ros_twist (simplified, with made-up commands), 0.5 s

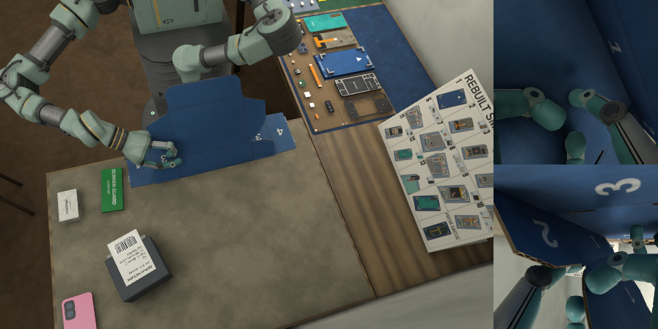R 543 -116 909, 36 80 -48, -71 57 42, 10, tips 0 1 146, 17 9 108, -16 10 109. L 479 -21 864, 73 0 -69, 69 1 73, 9, tips 0 0 147, 16 -9 108, -16 -9 108. Base. Camera 963 -97 1769, -38 18 -91, 28 96 7

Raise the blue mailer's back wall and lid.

right_twist: {linear: {x: 0.070, y: -0.077, z: 0.123}, angular: {x: -0.01, y: 0.84, z: -0.28}}
right_gripper: {position: 0.010}
right_thumb: {thumb_x: 0.000, thumb_y: -0.002, thumb_z: 0.000}
right_index: {index_x: 0.000, index_y: 0.000, index_z: 0.000}
right_middle: {middle_x: 0.000, middle_y: 0.000, middle_z: 0.000}
left_twist: {linear: {x: 0.001, y: 0.000, z: 0.000}, angular: {x: 0.00, y: 0.00, z: 0.00}}
left_gripper: {position: 0.016}
left_thumb: {thumb_x: 0.000, thumb_y: 0.000, thumb_z: 0.000}
left_index: {index_x: 0.000, index_y: 0.000, index_z: 0.000}
left_middle: {middle_x: 0.000, middle_y: 0.000, middle_z: 0.000}
cmd_vel: {linear: {x: 0.000, y: 0.000}, angular: {z: 0.000}}
